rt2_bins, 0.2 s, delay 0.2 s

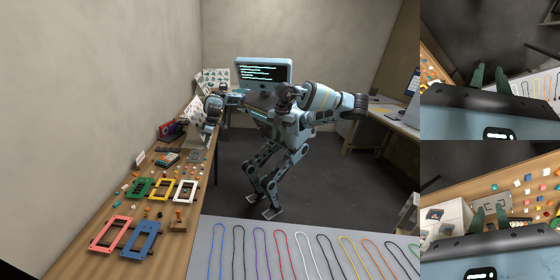R 618 28 114, 16 -16 -97, 65 76 -1, 26. L 433 383 252, -1 0 -100, -34 94 0, 26. Base. Camera 1081 912 645, -43 -78 -46, -87 49 -1

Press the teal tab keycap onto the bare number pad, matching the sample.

0 130 130 113 127 127 130 195 128 128 128 128 128 128 195 128 128 128
